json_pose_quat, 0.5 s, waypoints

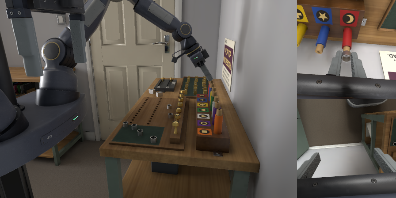R 377 -252 1091, 0 0 -100, 0 100 0, 110. L 648 369 932, 54 0 -84, 0 100 0, 18. Base. Camera 589 -552 1136, -21 92 -32, 98 21 -3
{"right": {"position": [0.377, -0.252, 1.091], "rotation": [0.001, -0.001, -1.000, 0.001], "gripper": 0.110}, "left": {"position": [0.648, 0.369, 0.932], "rotation": [0.282, -0.002, 0.960, 0.000], "gripper": 0.018}, "base": [0.000, 0.000, 0.000]}

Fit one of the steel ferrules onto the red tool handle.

{"right": {"position": [0.377, -0.251, 1.091]}, "left": {"position": [0.655, 0.369, 0.929], "rotation": [0.230, 0.002, 0.973, -0.001], "gripper": 0.010}}
